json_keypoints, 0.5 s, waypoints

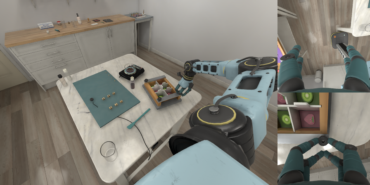R 300 -647 93, 0 0 -100, -34 -94 0, 19, tips 19 -19 130, 19 16 130, -19 5 127, -19 -5 127. L 358 369 476, 0 0 -100, -19 -98 0, 112, tips 19 66 131, 19 -66 131, -19 -66 131, -19 66 131. Base. Head -43 46. Camera 110 -57 653, 51 -48 -71, -68 -73 0
{"right": {"points": [300.3, -647.5, 212.8, 306.9, -629.3, 92.8, 293.8, -665.5, 92.8], "thumb": [18.9, -18.7, 130.2], "index": [18.6, 16.1, 130.1], "middle": [-18.6, 5.5, 126.8], "ring": [-18.6, -4.9, 126.5]}, "left": {"points": [358.2, 368.7, 595.5, 345.8, 304.4, 475.3, 370.8, 433.7, 475.7], "thumb": [18.6, 66.1, 131.0], "index": [18.6, -66.1, 131.0], "middle": [-18.6, -66.1, 131.1], "ring": [-18.6, 66.1, 131.0]}, "base": [0.0, 0.0, 0.000], "head": [-0.750, 0.795]}

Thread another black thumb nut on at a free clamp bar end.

{"right": {"points": [319.9, -632.7, 212.8, 331.9, -633.6, 92.8, 307.3, -631.5, 92.9], "thumb": [19.2, 1.9, 122.4], "index": [17.6, -15.1, 113.0], "middle": [-18.6, -13.3, 114.8], "ring": [-18.6, 14.1, 114.6]}, "left": {"points": [358.4, 369.4, 595.2, 347.2, 304.9, 475.0, 370.2, 434.6, 475.4]}, "base": [0.0, -0.3, 0.000]}
